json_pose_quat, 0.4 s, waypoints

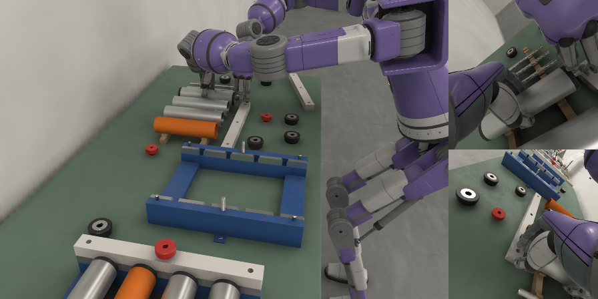R 476 -19 846, 1 0 -100, 2 100 0, 18, tips 15 30 125, 24 64 126, 7 63 125, -10 40 66. L 606 -5 845, 0 0 -100, 2 100 0, 42, tips 15 -17 125, 21 -74 125, 4 -74 126, -12 -74 121. Base. Camera 299 1169 1345, 18 -84 -51, -98 -21 1
{"right": {"position": [0.476, -0.019, 0.846], "rotation": [0.003, 0.008, 1.000, -0.002], "gripper": 0.018, "thumb": [0.015, 0.030, 0.125], "index": [0.024, 0.064, 0.126], "middle": [0.007, 0.063, 0.125], "ring": [-0.010, 0.040, 0.066]}, "left": {"position": [0.606, -0.005, 0.845], "rotation": [0.000, 0.008, 1.000, 0.000], "gripper": 0.042, "thumb": [0.015, -0.017, 0.125], "index": [0.021, -0.074, 0.125], "middle": [0.004, -0.074, 0.126], "ring": [-0.012, -0.074, 0.121]}, "base": [0.000, 0.000, 0.000]}

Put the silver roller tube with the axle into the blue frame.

{"right": {"position": [0.482, -0.019, 0.846], "middle": [0.006, 0.064, 0.125]}, "left": {"position": [0.606, -0.004, 0.844], "gripper": 0.027, "thumb": [0.016, -0.041, 0.120], "index": [0.021, -0.063, 0.123], "middle": [0.004, -0.066, 0.124], "ring": [-0.012, -0.071, 0.121]}}
